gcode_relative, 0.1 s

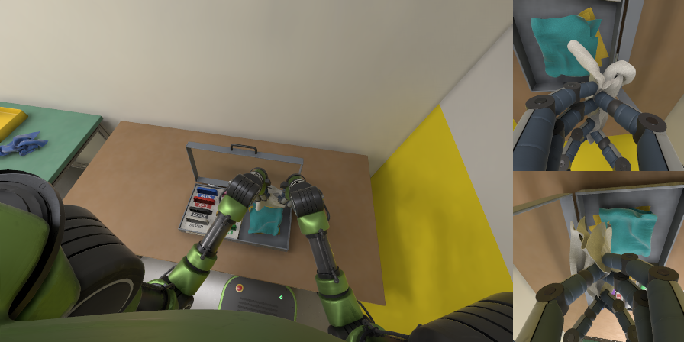R 458 -23 1056, 16 23 -96, -99 -2 -17, 0, tips 0 -1 144, 12 13 143, -12 9 150. L 458 48 1056, 16 -22 -96, 99 -1 17, 0, tips 0 4 144, 12 -9 145, -12 -6 148. Base. Camera 100 13 1784, 52 10 -85, 19 -98 0

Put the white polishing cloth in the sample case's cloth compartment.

T1 G91 G1 X5.8 Y1.7 Z-2.5 A-0.1 B-1.5 C0.0 S0.0
T2 G91 G1 X6.3 Y1.2 Z-2.2 A0.1 B-1.5 C0.0 S0.0
